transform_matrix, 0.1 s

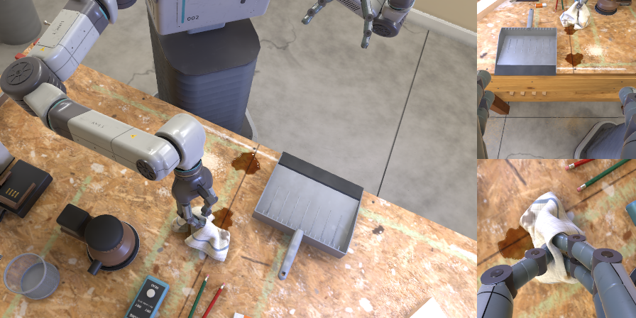R 682 -230 95, 42 5 -91, 30 -95 9, 0, tips 0 -7 145, 12 2 147, -12 3 146. L 403 194 294, 56 -55 -62, -73 -68 -4, 126, tips 0 75 145, 12 -74 147, -12 -74 147. Camera 949 -327 967, -39 24 -89, 35 93 10
right matrix: 0.859 0.301 0.415 0.682 0.310 -0.950 0.046 -0.230 0.408 0.089 -0.909 0.095; gripper: 0.000; thumb: 0.000 -0.007 0.145; index: 0.012 0.002 0.147; middle: -0.012 0.003 0.146
left matrix: 0.400 -0.728 0.557 0.403 -0.474 -0.684 -0.554 0.194 0.785 -0.042 -0.619 0.294; gripper: 0.126; thumb: 0.000 0.075 0.145; index: 0.012 -0.074 0.147; middle: -0.012 -0.074 0.147

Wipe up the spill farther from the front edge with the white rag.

right matrix: 0.858 0.300 0.418 0.679 0.309 -0.950 0.048 -0.211 0.411 0.088 -0.907 0.057; thumb: 0.000 0.022 0.126; index: 0.012 -0.023 0.132; middle: -0.012 -0.019 0.134
left matrix: 0.399 -0.728 0.557 0.404 -0.474 -0.684 -0.555 0.194 0.785 -0.042 -0.618 0.294
